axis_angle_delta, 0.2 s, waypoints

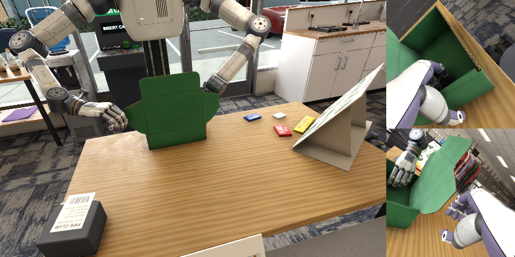R 466 -227 152, 19 46 -87, 34 80 50, 28, tips 14 25 124, 21 69 125, 4 68 125, -12 69 121, -27 71 109. L 370 89 18, 0 3 -100, 5 100 3, 64, tips 15 -6 124, 21 -86 125, 4 -84 125, -12 -79 122, -28 -81 109. Base. Camera 1178 -124 528, -83 20 -53, 28 96 -7

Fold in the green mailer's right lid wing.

right position: -0.8 1.6 -0.2; rotation: -0.85 0.33 -0.41 1.2; gripper: 2.8; thumb: 0.0 0.0 0.0; index: 0.0 0.0 0.0; middle: 0.0 0.0 0.0; ring: 0.0 0.1 0.0; little: 0.0 0.0 0.0
left position: -0.1 0.3 -1.4; rotation: 1.00 0.01 -0.03 2.3; gripper: 4.6; thumb: 0.0 -0.9 0.0; index: 0.0 0.7 0.0; middle: 0.0 0.1 0.0; ring: 0.0 0.0 0.0; little: 0.0 0.0 0.0
base: 0.0 0.0 0.0
